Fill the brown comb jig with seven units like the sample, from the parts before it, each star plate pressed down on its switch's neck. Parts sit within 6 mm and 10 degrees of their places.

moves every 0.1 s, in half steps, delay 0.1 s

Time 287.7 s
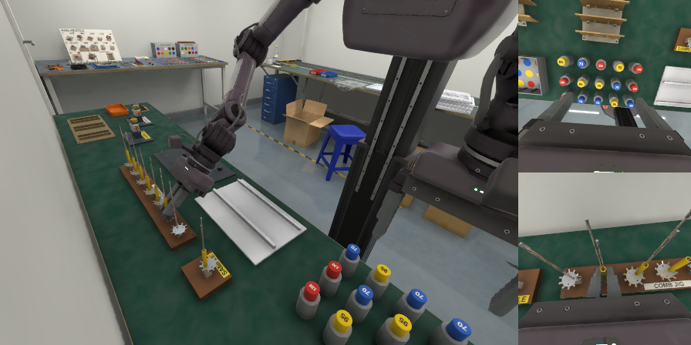C533 R453601358445569453436501577007e498521462 L556558295500600500435500576110e621461277

hold
R507536510
R506528508
R504518507
R504508504
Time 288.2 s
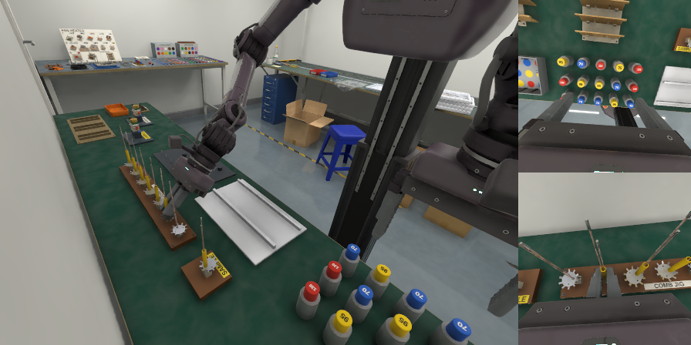C533 R453601358445569453436501577007e498522462 L556558295500600500435500576110e621461277

R504500504504500496511
R504498504503500497500
hold
hold
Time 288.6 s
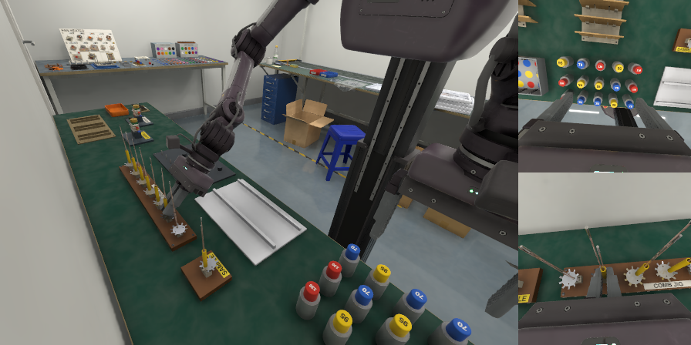C533 R453601358447571455435500576007e498521463 L555558295500600500435500576110e622461277

hold
hold
R501498501
R507490507
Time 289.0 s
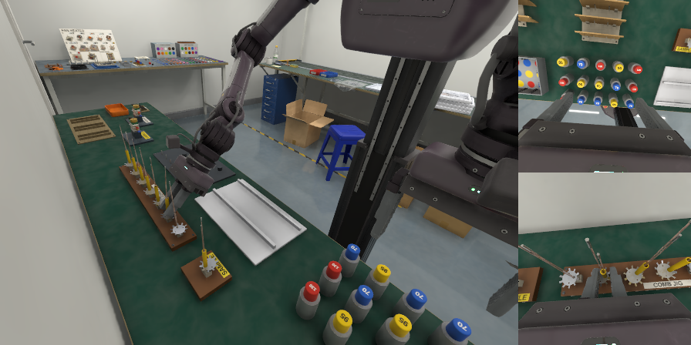C533 R453601358447572455435500576018e498521463 L556558295500600500435500576110e622461277

R516480515
R528466531
R536456546
R527460566
